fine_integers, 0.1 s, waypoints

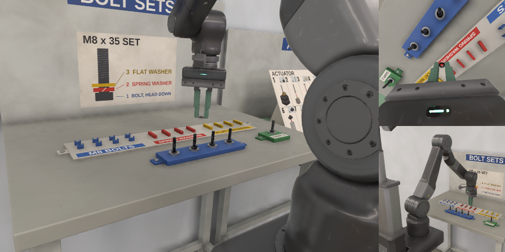R 530 -117 935, 0 0 -100, 64 77 0, 15. Base. Camera -58 319 1116, 79 -54 -29, -55 -84 6
53008,-11700,93516,10616,29550,-12,1481,0,0,0

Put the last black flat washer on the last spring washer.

50219,-7330,94066,10490,29657,-8,0,12,-80,6
